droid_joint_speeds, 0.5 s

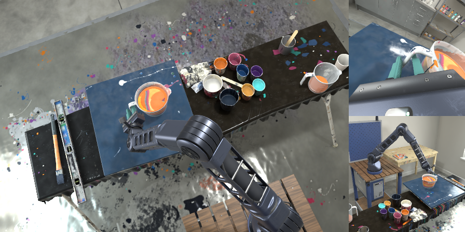R joints -30 39 12 111 56 -53 111, 860 330 212, 92 -5 -38, 19 -81 56, 26. Camera 192 196 1655, 36 -3 -93, -34 -94 -10

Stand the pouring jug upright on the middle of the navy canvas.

[-0.10, 0.17, 0.03, -0.17, 0.02, -0.05, -0.04, 1.00]
